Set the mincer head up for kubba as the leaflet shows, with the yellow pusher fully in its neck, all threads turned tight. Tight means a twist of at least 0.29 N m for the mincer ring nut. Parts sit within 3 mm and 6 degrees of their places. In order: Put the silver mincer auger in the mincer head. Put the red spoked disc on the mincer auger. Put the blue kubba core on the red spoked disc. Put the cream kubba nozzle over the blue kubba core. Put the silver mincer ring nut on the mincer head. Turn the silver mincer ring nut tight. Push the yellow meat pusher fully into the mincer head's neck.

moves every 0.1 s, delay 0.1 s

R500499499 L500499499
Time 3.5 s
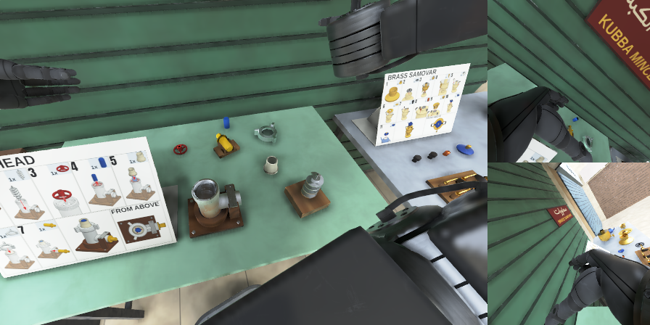C551 R552526364481522596598500520081t513490603i518589604m503590605r489590602l476588586e588486275 L429534326583526549555462426081t513510603i518411604m503411605r489410602l476412586e380564234 E473551

E510500
E535500
E563500
E580500
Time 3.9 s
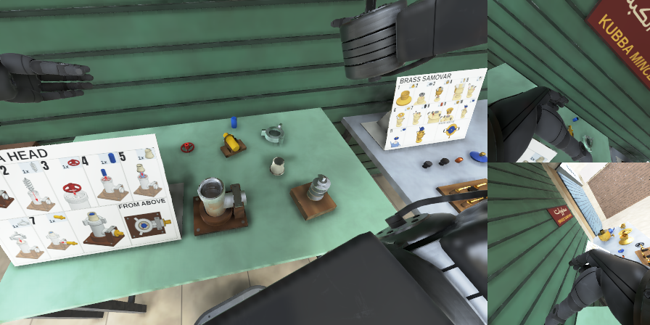C551 R567526357492522597600500508081t513490603i518589604m503590605r489590602l476588586e593486265 L440534333588526539546462420081t513510603i518411604m503411605r489410602l476412586e382564248 E479551

E574500
E549500
hold
hold
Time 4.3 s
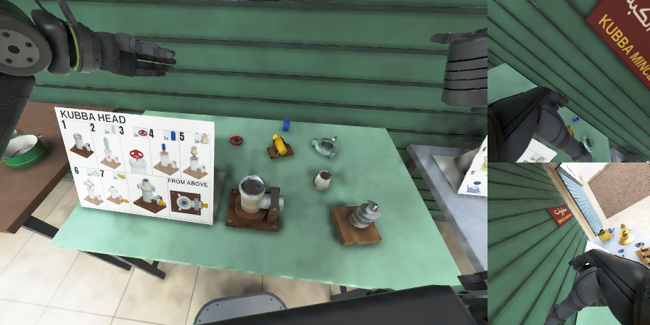C551 R597526336517522596599500483081t513490603i518589604m503590605r489590602l476588586e599486240 L468534345595526516525462411081t513510603i518411604m503411605r489410602l476412586e390564277 E494551

hold
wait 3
R500499498
R500495498e500496501 L500495498e500496500
R500489498e500489501 L500489498e500490500
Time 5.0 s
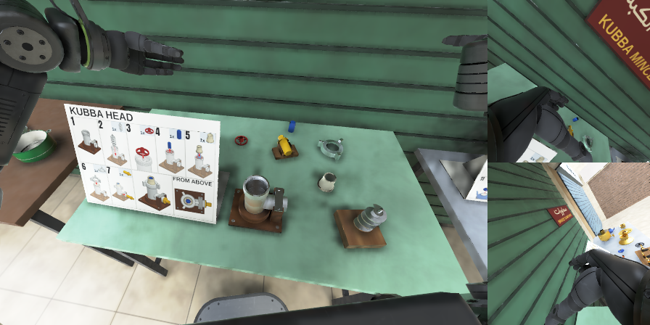C551 R598526335518522596598500482081t513490603i518589604m503590605r489590602l476588586e599486239 L469534345596526515524461411081t513510603i518411604m503411605r489410602l476412586e391564278 E494551

R500480499e500481502 L500480498e500481500
R500472499e500475500 L500472499e501474501
R500467499e499472499 L500467499e501470503
R500468498e499472499 L500468499e501470502
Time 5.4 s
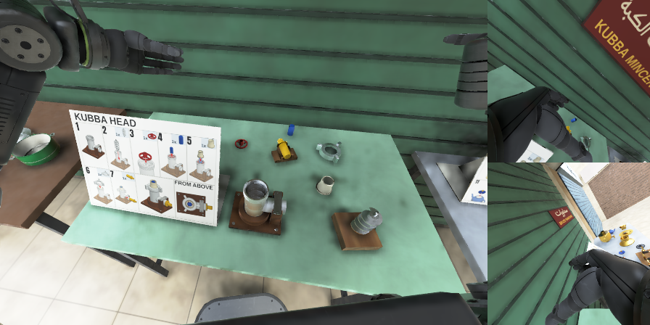C551 R598525335518522596598500482081t513490603i518589604m503590605r489590602l476588586e599486239 L469533345596526515524462411081t513510603i518411604m503411605r489410602l476412586e391563279 E494551

R500470498e499472500 L500470499e501472501
R500472499e500472501 L500472499e501473501
R500472499e500472502 L500472499e501473500
R500471499e500472502 L500471498e500472500
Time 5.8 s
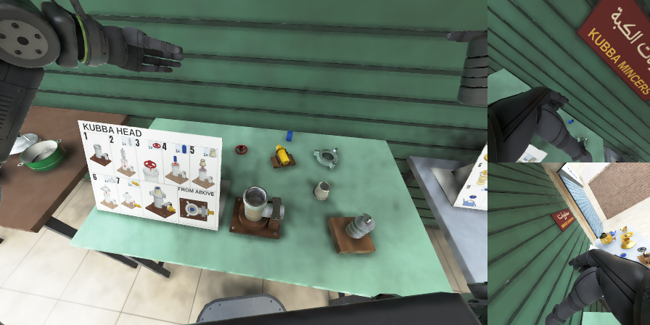C551 R598525335518522596598500482081t513490603i518589604m503590605r489590602l476588586e599486238 L469533345596526515524461411081t513510603i518411604m503411605r489410602l476412586e391563279 E494551

R500471498e500472501 L500471498e500472500
R500472498e500472502 L500472498e500473500
R500471498e500472502 L500471499e501472501
R500473499e500471503 L500473499e500473500
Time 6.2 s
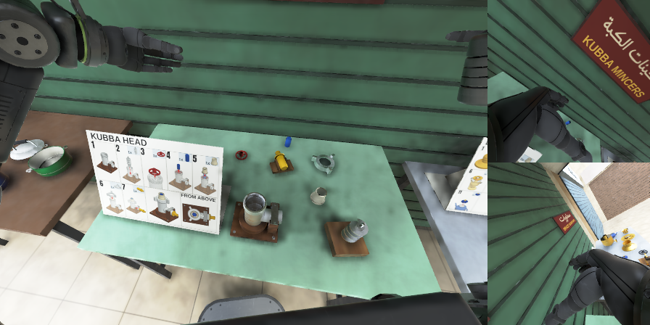C551 R598525335518522596598500482081t513490603i518589604m503590605r489590602l476588586e599486238 L469533345596526515524462411081t513510603i518411604m503411605r489410602l476412586e391563279 E494551

R500478499e501472506 L500477499e499475498
R500486499e501480505 L500485499
hold
hold
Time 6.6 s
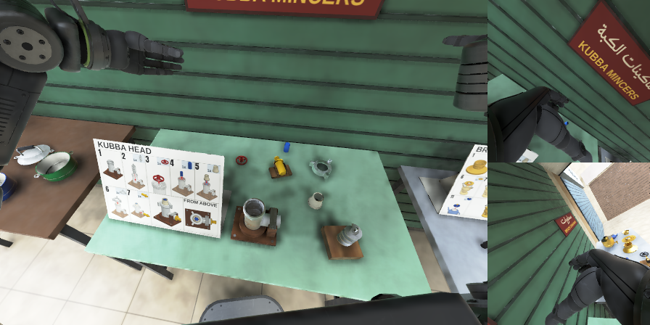C551 R598527335518522596598500482081t513490603i518589604m503590605r489590602l476588586e599486239 L469535345596526515524462411081t513510603i518411604m503411605r489410602l476412586e391564278 E494551

hold
L500499498
B501496503
B505485509
B509472518
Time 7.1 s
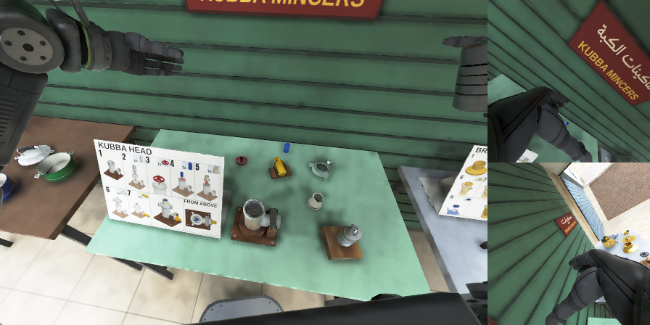C550 R598526335518522596598500482081t513490603i518589604m503590605r489590602l476588586e601486241 L469535345596525515524462411081t513510603i518411604m503411605r489410602l476412586e392564279 E494551

B513461525
B516452531
L505499501 B519445535
B520443537
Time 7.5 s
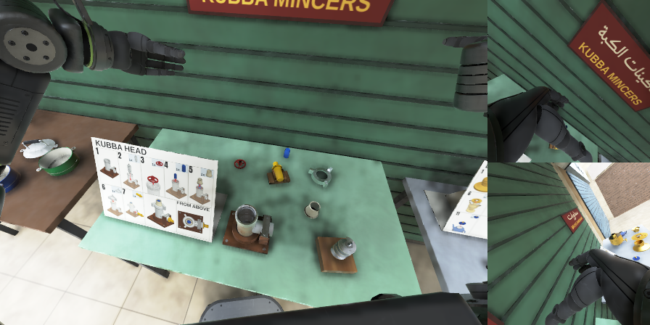C550 R599526336518522596598500482081t513490603i518589604m503590605r489590602l476588586e602486243 L470535345596526515524462411081t513510603i518411604m503411605r489410602l476412586e394564279 E494551

B519445536
B517449533
B515456528
B511466522
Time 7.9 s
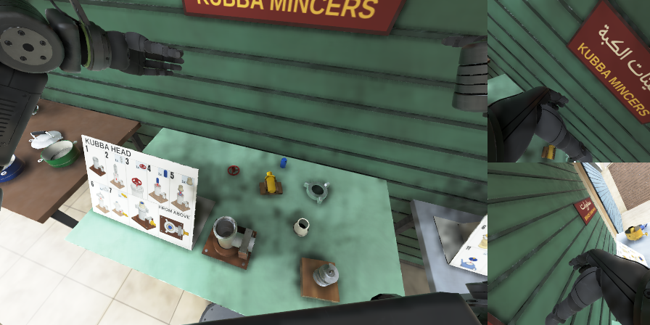C551 R598527335518523596598500482081t513490603i518589604m503590605r489590602l476588586e600486241 L469535345595526515524461411081t513510603i518411604m503411605r489410602l476412586e391564278 E494551

B507479514
B503491506
R494496496
hold
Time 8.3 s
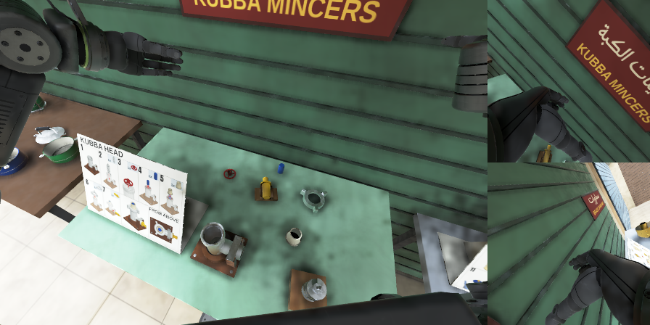C551 R598527335517523596598500482081t513490603i518589604m503590605r489590602l476588586e597486238 L468534345595526515524462411081t513510603i518411604m503411605r489410602l476412586e388564277 E494551

hold
hold
hold
hold
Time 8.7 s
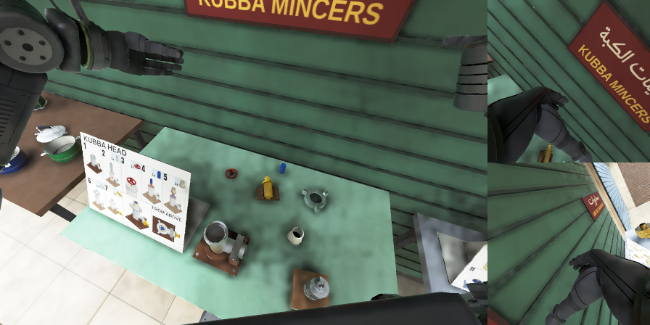C551 R598526335518522596598500482081t513490603i518589604m503590605r489590602l476588586e599486240 L469534345596526515524462411081t513510603i518411604m503411605r489410602l476412586e391564278 E494551

hold
hold
E499500
E495502
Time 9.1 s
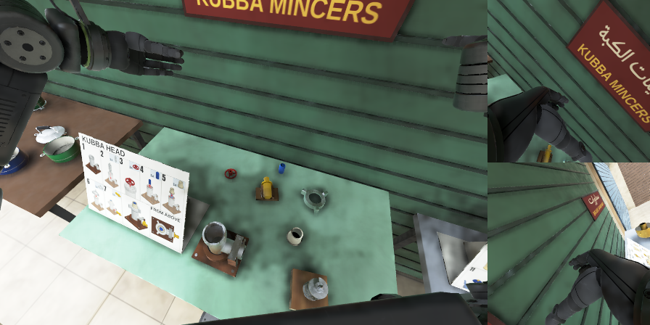C551 R598526335518522596598500482081t513490603i518589604m503590605r489590602l476588586e599486239 L469534345596526515524462411081t513510603i518411604m503411605r489410602l476412586e391564278 E494551

E490504
E489504
hold
hold
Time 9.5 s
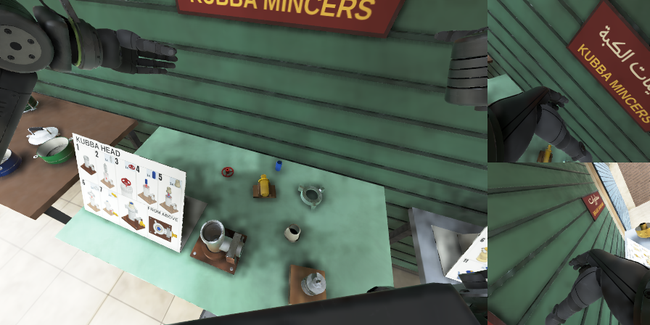C551 R594526339514522596599500485081t513490603i518589604m503590605r489590602l476588586e598486243 L465534344595526518527462412081t513510603i518411604m503411605r489410602l476412586e389563274 E492552

hold
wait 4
Lm500502500
Li498500500m500517498r500511501l500503502
Li496500500m500540486r500539494l501520506
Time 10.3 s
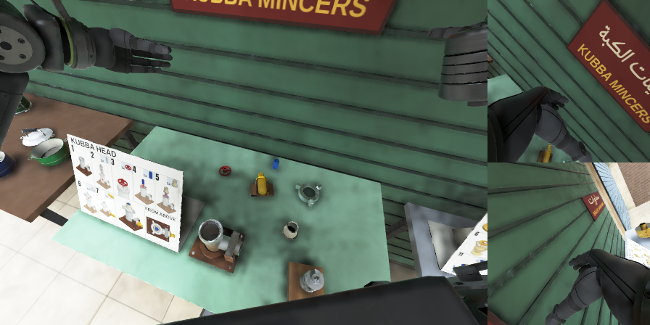C551 R594526340513522597599500486081t513490603i518589604m503590605r489590602l476588586e598486244 L464534344595526519528462412081t513510603i517411604m503416605r489413603l476413586e389563274 E492552

Li496500500m501547466r501551474l505547495
Li497500500m502533462r502540458l506551471
Lm502513472r502518462l504532461
Lr500504479l501508473
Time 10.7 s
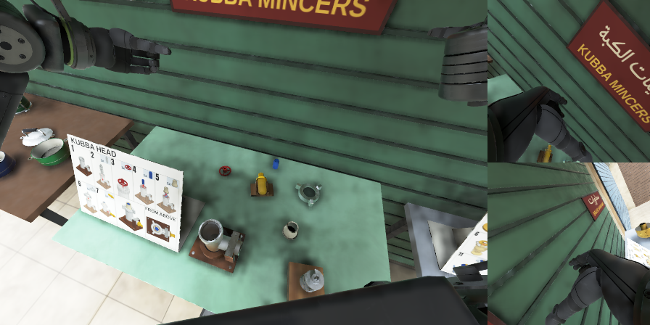C551 R594526340513522597599500486081t513490603i518589604m503590605r489590602l476588586e598486244 L464534344595526519528462412061t513510603i513411604m505463566r491466564l482468563e389563274 E492552

Lm500500496r501501493l500499487
Lr500500498l500499496
Rm500498500 Lr500500498l500499497
Ri498500500m500483498r500489501l500497502 Ll500500499
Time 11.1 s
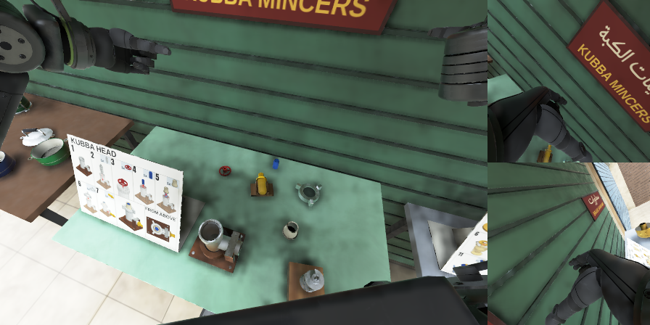C551 R594526340513522597599500486081t513490603i518589604m503589605r489590602l476588586e598486244 L464534344595526519528462412061t513511603i513411604m505463562r491466556l482467551e389563274 E492552

Ri496500500m500460486r500467495l501480506 Lr500500499
Ri496500500m501453466r501449473l505453495
Ri497500500m502467462r502457459l506449471
Rm502487472r502479461l504469461
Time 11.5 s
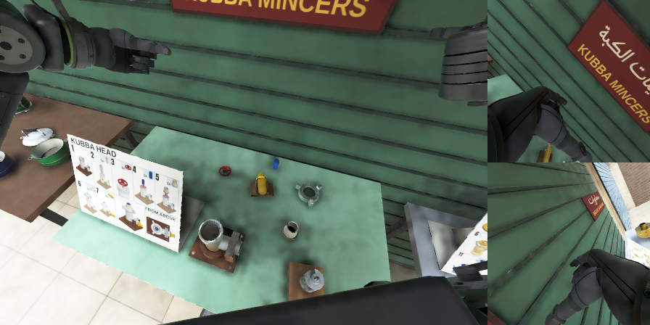C551 R594526340513522597599500486062t513490603i514589604m504539575r491538578l481541581e598486244 L464534344595526519528462412061t513511603i513411604m505463562r492466555l482467550e389563274 E492552

Rr501495481l501492473
Rl500501487
Rt500501500i500499500m500500499r500501497
R509498497500498500500t500506501i500494501r500501497
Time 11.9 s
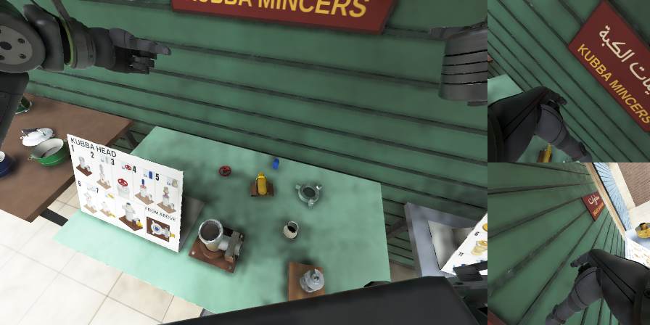C551 R594526340513522597599500486060t513490603i513588604m506537562r492533558l482533551e598486244 L464534344595526519528462412061t513511603i513411604m505463562r492466555l482467550e389563274 E492552

R522495495500496501500t500512501i500489501
R539491490500493502500t500513501i500492501e531530459
R554488487501491502500t500506500i500493500e542548447
R562487484501490502500t500505500i500495500e543560443
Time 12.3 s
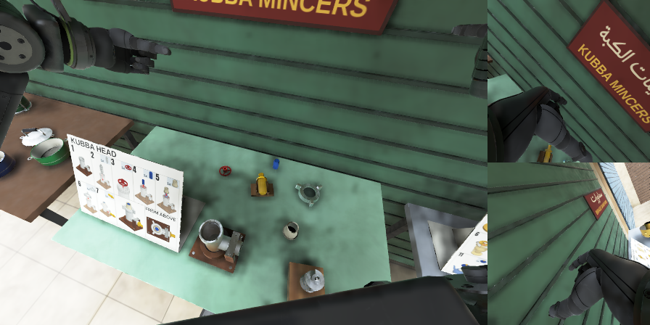C551 R604523338507523597600502493042t513502605i513578605m505537562r492534556l482533550e607493232 L464534344595526519528461412061t513511603i513411604m505463562r492466555l482467550e389563273 E492552

R566488483501490501500t500508500i500490500m500500499r500500499l500500499e535563447
R566488483501491501500t500501500i500498500m499500500e520551452
R565489481501492500500t500499500e510542459
R564488478501496498500t500498500m500500501e502529465
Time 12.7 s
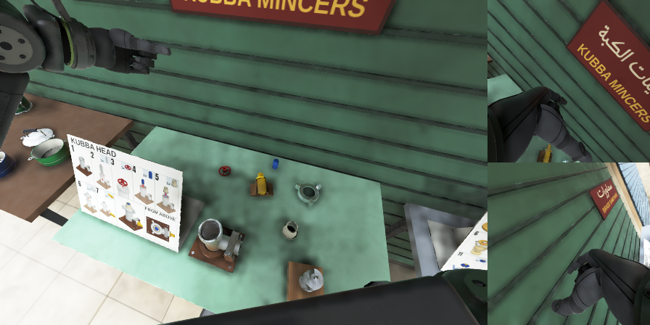C551 R624520333496522598600503504037t513506605i513572605m505537562r492534555l482533550e614511216 L464534344595526519528462412061t513511603i513411604m505463562r492466555l482467550e388563274 E492552

R563488474502499496500l500500501e501527471
R560488470501505496500e499519478
R556488469500510498500e500517484
R548489471499513500500e500511490
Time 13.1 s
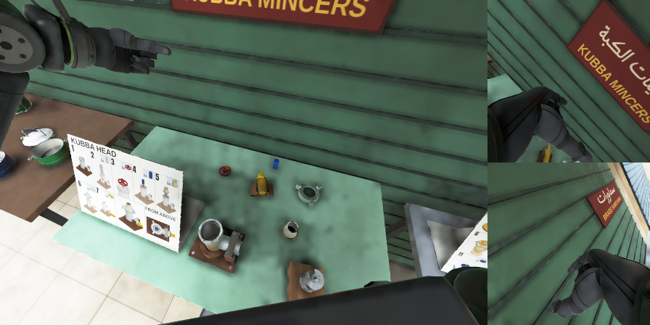C551 R644516325498521598600499502037t513505605i513573605m505537563r492534555l482533550e614518208 L464534344595526519528462412061t513511603i513411604m505463562r492466555l482467550e388563274 E492552

R540491474498513501500e498505493
R529492479499511501500e498502495
R521495483499509500500e500505496
R512496488
